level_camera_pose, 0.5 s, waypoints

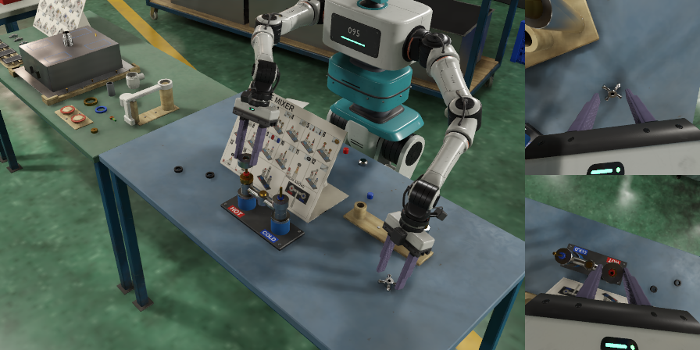R -51 976 1362, -22 93 -29, -79 0 61, 48. L 338 1132 1040, -20 97 -12, 53 0 -85, 62. Base. Camera 1168, 0 61 79, 100 0 0
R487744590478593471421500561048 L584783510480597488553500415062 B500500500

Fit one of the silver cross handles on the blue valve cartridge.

R487756590478593471421500561037 L584787510480597487553500416026
